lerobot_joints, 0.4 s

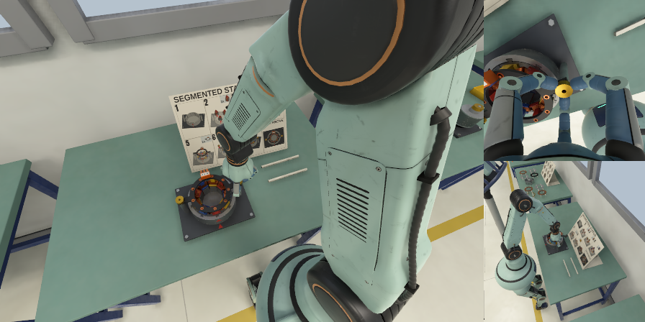R joints -16 17 132 -5 26 165, 340 93 97, 1 -1 -100, -82 -58 0, 22, tips 0 -20 132, 16 9 132, -16 10 132. Torso joints 317. Base. Camera 36 187 698, 53 -18 -83, -32 -95 0
{"j1.pos": -15.9, "j2.pos": 17.0, "j3.pos": 132.3, "j4.pos": -4.9, "j5.pos": 26.3, "j6.pos": 165.0, "grip.pos": 16, "thumb_x.pos": 0.0, "thumb_y.pos": -19.7, "thumb_z.pos": 132.2, "index_x.pos": 16.4, "index_y.pos": 9.0, "index_z.pos": 132.3, "middle_x.pos": -16.2, "middle_y.pos": 9.8, "middle_z.pos": 132.1, "t1.pos": 317.3, "forward.pos": 0.0, "left.pos": 0.0, "turn_left.pos": 0.0}

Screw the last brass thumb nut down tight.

{"j1.pos": -15.9, "j2.pos": 16.9, "j3.pos": 132.3, "j4.pos": -5.0, "j5.pos": 26.2, "j6.pos": 124.9, "grip.pos": 21, "thumb_x.pos": 0.0, "thumb_y.pos": -23.7, "thumb_z.pos": 132.2, "index_x.pos": 19.4, "index_y.pos": 11.0, "index_z.pos": 132.3, "middle_x.pos": -19.2, "middle_y.pos": 11.8, "middle_z.pos": 132.1, "t1.pos": 317.3, "forward.pos": 0.1, "left.pos": 0.1, "turn_left.pos": 0.0}
